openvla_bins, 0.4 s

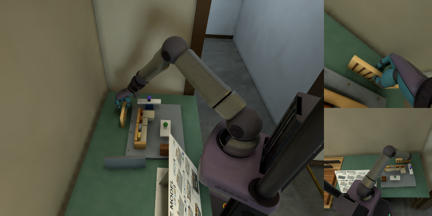R -221 -1 1187, -5 73 68, -100 -3 -3, 10, tips 15 34 124, 24 59 126, 6 59 125, -10 40 61, -21 39 55. Base. Camera 889, 4 -73 -68

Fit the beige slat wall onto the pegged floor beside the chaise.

128 119 120 128 128 128 0 128 128 128 128 128 128 128 128 128 128 129 126 127 129 126 128 128 128
